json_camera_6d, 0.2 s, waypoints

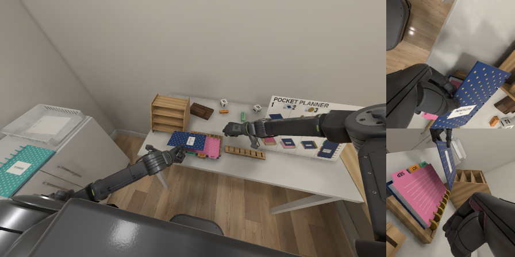R 184 36 699, -8 31 95, -96 -26 1, 0, tips 18 37 67, 15 40 104, 5 36 63, -8 34 55, -19 32 50. L -57 90 642, 52 -58 63, 0 -74 -68, 0, tips 13 -34 105, 20 -44 105, 5 -43 105, -8 -35 48, -18 -34 43. Base. Camera 1466, 0 -63 -78
{"right": {"position": [0.184, 0.036, 0.699], "rotation": [-0.251, 0.913, -0.321, -0.965, -0.262, 0.008], "gripper": 0.000, "thumb": [0.018, 0.037, 0.067], "index": [0.015, 0.040, 0.104], "middle": [0.005, 0.036, 0.063], "ring": [-0.008, 0.034, 0.055], "little": [-0.019, 0.032, 0.050]}, "left": {"position": [-0.057, 0.090, 0.642], "rotation": [-0.853, -0.353, 0.384, -0.001, -0.735, -0.678], "gripper": 0.000, "thumb": [0.013, -0.034, 0.105], "index": [0.020, -0.044, 0.105], "middle": [0.005, -0.043, 0.105], "ring": [-0.008, -0.035, 0.048], "little": [-0.018, -0.034, 0.043]}, "base": [0.000, 0.000, 0.000]}

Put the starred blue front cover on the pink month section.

{"right": {"position": [0.184, 0.036, 0.699], "rotation": [-0.251, 0.913, -0.321, -0.965, -0.262, 0.008], "gripper": 0.000, "thumb": [0.019, 0.037, 0.067], "index": [0.015, 0.040, 0.104], "middle": [0.005, 0.037, 0.063], "ring": [-0.008, 0.034, 0.055], "little": [-0.019, 0.033, 0.051]}, "left": {"position": [0.002, 0.112, 0.647], "rotation": [-0.848, -0.351, 0.397, -0.002, -0.747, -0.665], "gripper": 0.000, "thumb": [0.014, -0.049, 0.098], "index": [0.019, -0.038, 0.102], "middle": [0.005, -0.036, 0.101], "ring": [-0.008, -0.035, 0.047], "little": [-0.018, -0.035, 0.042]}, "base": [0.000, 0.000, 0.000]}
